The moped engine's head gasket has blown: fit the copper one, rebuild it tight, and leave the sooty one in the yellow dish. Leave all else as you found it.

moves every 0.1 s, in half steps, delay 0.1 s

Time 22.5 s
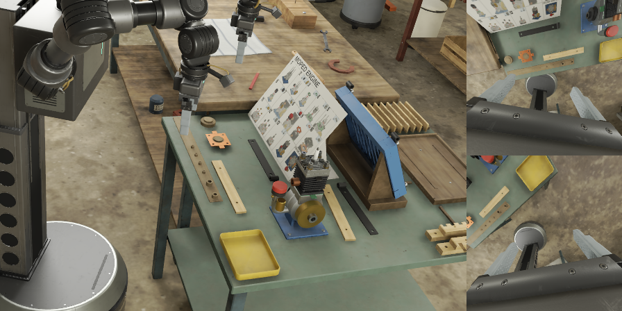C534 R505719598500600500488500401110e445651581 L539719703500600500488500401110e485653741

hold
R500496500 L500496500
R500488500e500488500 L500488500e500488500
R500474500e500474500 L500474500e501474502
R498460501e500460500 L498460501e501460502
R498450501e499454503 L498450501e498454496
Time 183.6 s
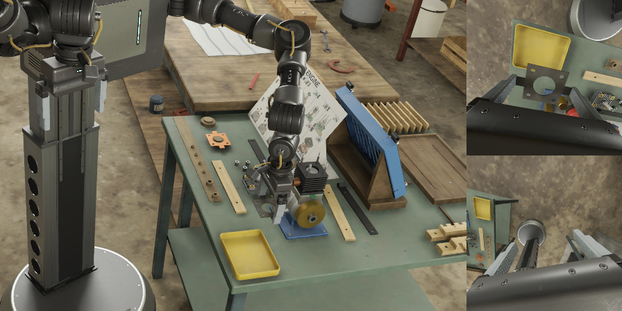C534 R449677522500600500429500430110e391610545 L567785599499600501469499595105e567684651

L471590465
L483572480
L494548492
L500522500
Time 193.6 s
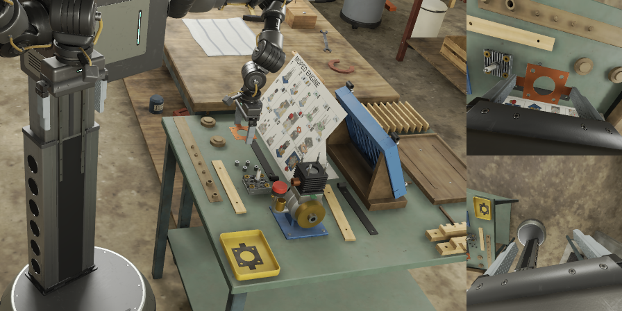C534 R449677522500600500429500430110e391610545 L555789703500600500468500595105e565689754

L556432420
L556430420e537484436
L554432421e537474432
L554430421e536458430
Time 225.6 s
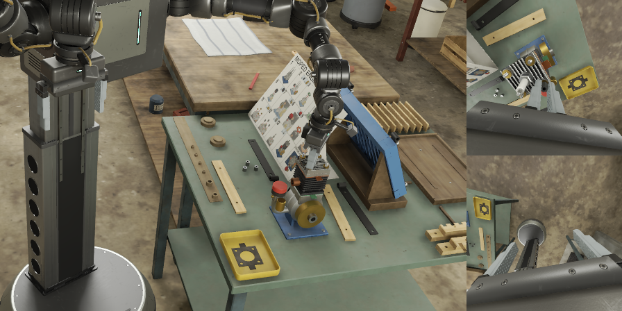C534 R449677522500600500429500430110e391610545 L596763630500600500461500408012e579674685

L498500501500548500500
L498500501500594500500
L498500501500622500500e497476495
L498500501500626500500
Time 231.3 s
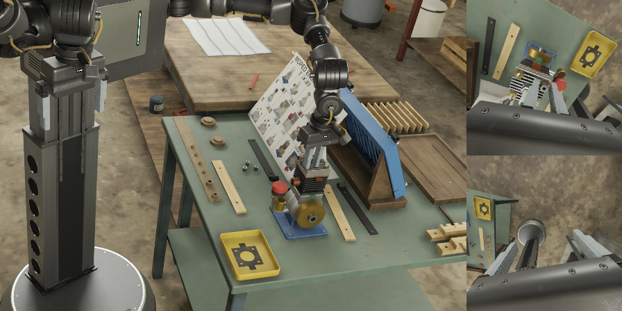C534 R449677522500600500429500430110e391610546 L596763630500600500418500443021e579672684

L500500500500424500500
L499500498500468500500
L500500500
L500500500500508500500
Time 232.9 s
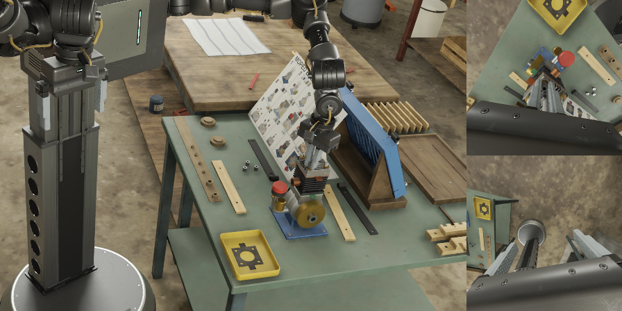C534 R449677522500600500429500430110e391610545 L596763630500600500437500577012e578666682

L500500500500626500500
L500500500500628500500e501502502
L500500500500626500500
L500500500500626500500e501504502
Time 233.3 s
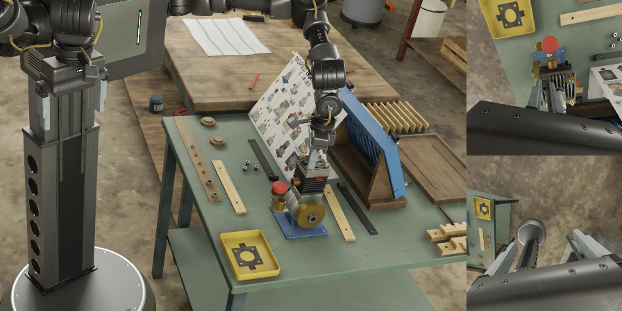C534 R449677522500600500429500430110e391610545 L596763630500600500518500598012e578666682

L500500500500628500500
L500500500500626500500e500502500
L500500500498628501500e501504502
L500500500498626501500
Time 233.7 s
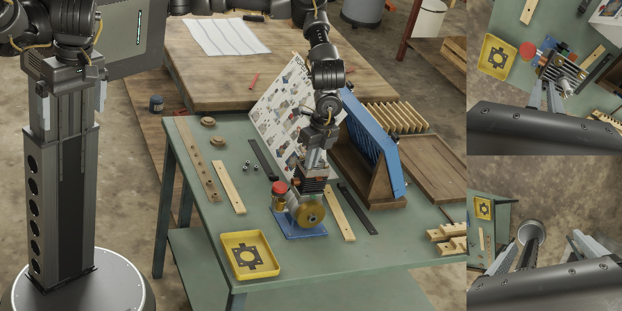C534 R449677522500600500429500430110e391610545 L596763630500600500587500549012e578666682

L500500500500626500500e501504502
L500500500500626500500
L500500500500626500500e501504502
L500500500500618500510
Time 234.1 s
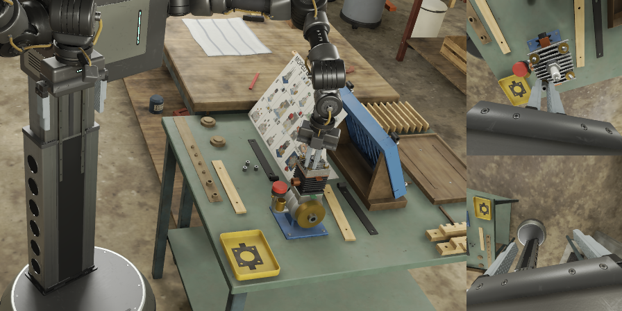C534 R449677522500600500429500430110e391610545 L596763630500600500589500455012e578666682

L500500500500578500509
hold
hold
L500500500500492500500
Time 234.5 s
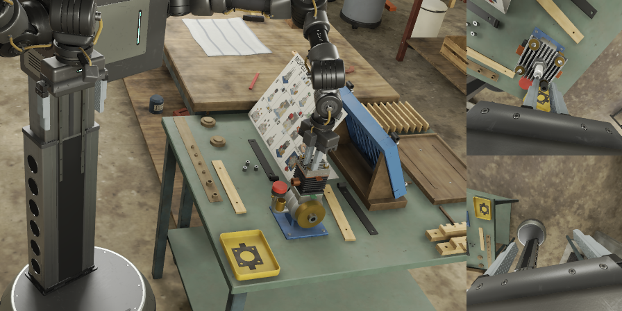C534 R449677522500600500429500430110e391610545 L596763630500600500560500420021e578666682

L500500500500452500500
L500500500500406500500
L500500500500380500500
L498500501500376500500
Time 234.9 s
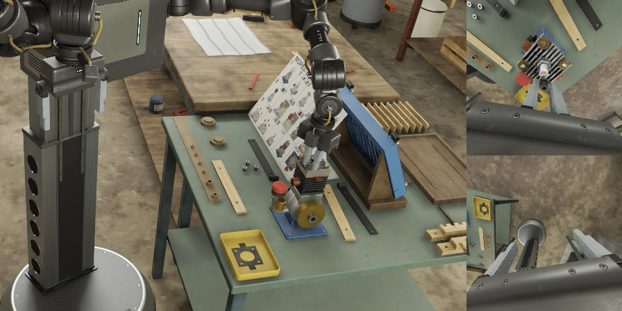C534 R449677522500600500429500430110e391610545 L596763630500600500582500443021e578667682

L498500501500374500500
L498500501500374500500e502514504
L500500500500372500500e501504502
L500500500500372500500
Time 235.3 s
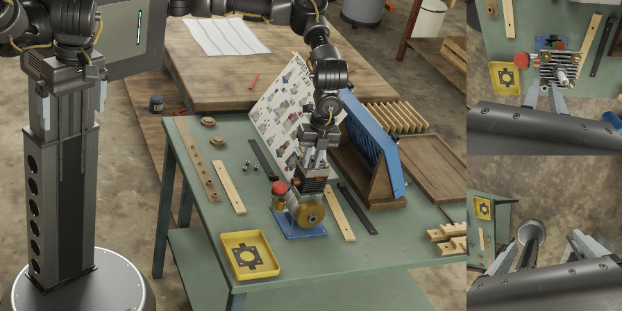C534 R449677522500600500429500430110e391610545 L596763630500600500597500525021e579672684

L500500500500374500500e500502500
L500500500500374500500e499496498
L500498500500374500500e499494498
L500498500500374500500e500502500
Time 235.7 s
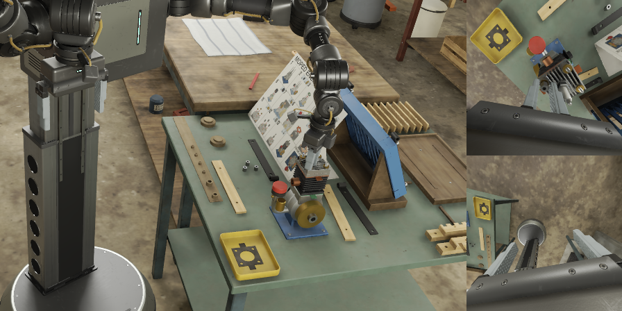C534 R449677522500600500429500430110e391610545 L596763630500600500543500590021e579672684

L500500500500374500500e500500500
L500500500500374500500
L500500500500374500500e500500500
L499500503500374500500e499498498
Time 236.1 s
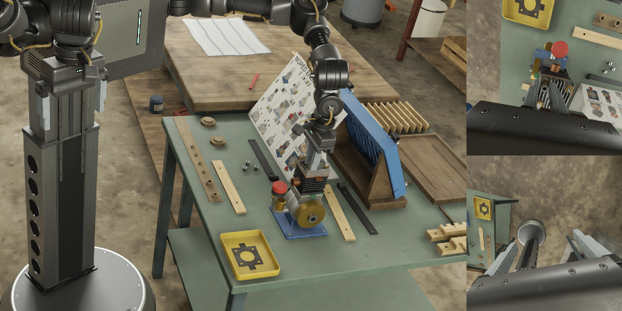C534 R449677522500600500429500430110e391610545 L596763630500600500448500586021e579673684

L500498500500374500500e499492498
L498500501500374500500
L500500500500374500500e499498498
L500500500500372500500
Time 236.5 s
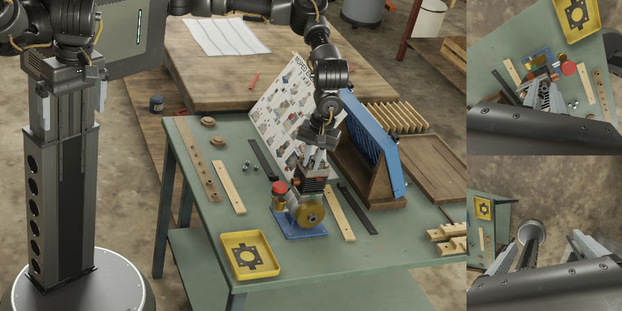C534 R449678522500600500429500430110e390610545 L596763630500600500404500527021e579672684

L500498500500374500500e499494498
L498500501500374500500
L500498500500374500500e500506500
L500502500500382500479e501500502
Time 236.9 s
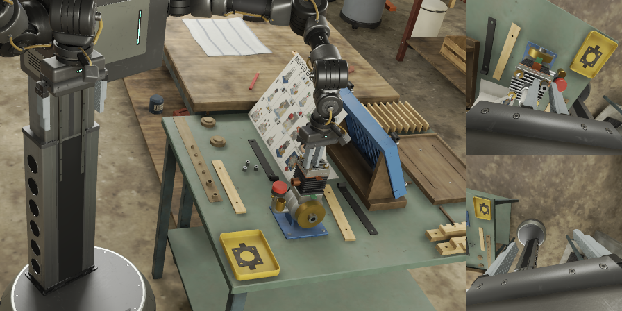C534 R449677522500600500429500430110e391610545 L596763630500600500418500443021e579672684

L500500500500422500500
hold
hold
L500500500500500500500
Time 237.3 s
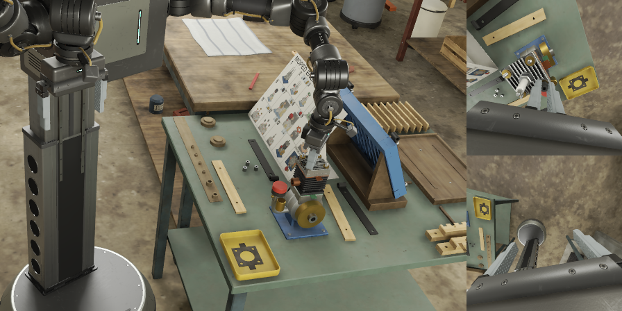C534 R449677522500600500429500430110e391610545 L596763630500600500461500408012e579673684

hold
hold
L500500500500548500500
L500500500500598500500e497478495
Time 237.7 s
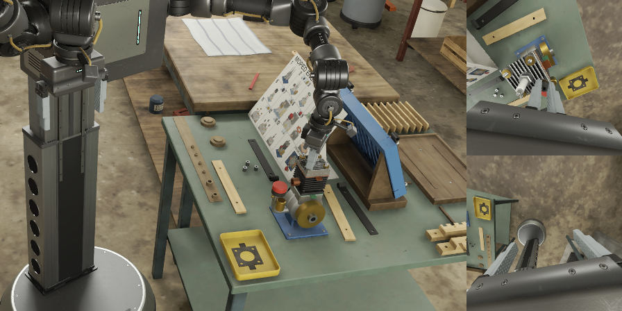C534 R449677522500600500429500430110e391610545 L596763630500600500460500408012e579673684

L500500500500626500500
L500500500500626500500
L500500500500624500500e495478491
L500500500500626500500
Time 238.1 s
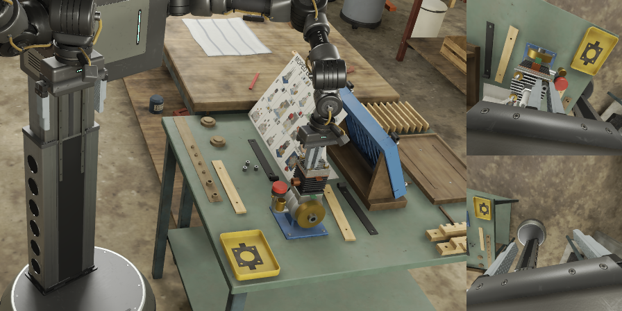C534 R448677522500600500429500430110e391610545 L596763630500600500405500468012e579669683

L500500500500628500500e498490496
L500500500500626500500e502506504
L500500500500628500500
L500500500500626500500e500502500
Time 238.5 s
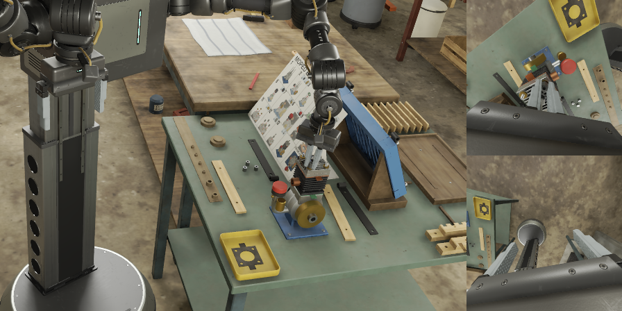C534 R449677522500600500429500430110e391610545 L596763630500600500415500552012e578667683

L500500500500628500500
L500500500500626500500e501504502
L500500500500626500500
L500500500500626500500e501504502
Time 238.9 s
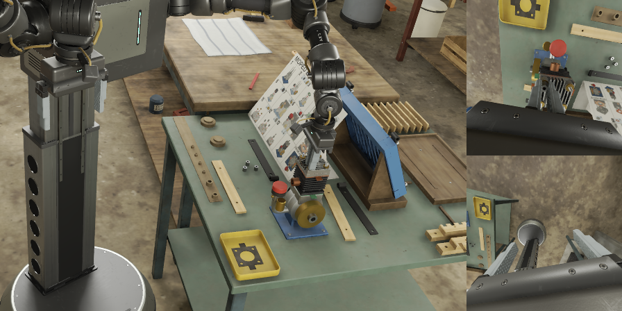C534 R449677522500600500429500430110e391610545 L596763630500600500485500599012e578666682

L500500500500626500500
L500500500500624500500e500500500
L500500500500628500500e500500500
L500500500500628500500e500500500
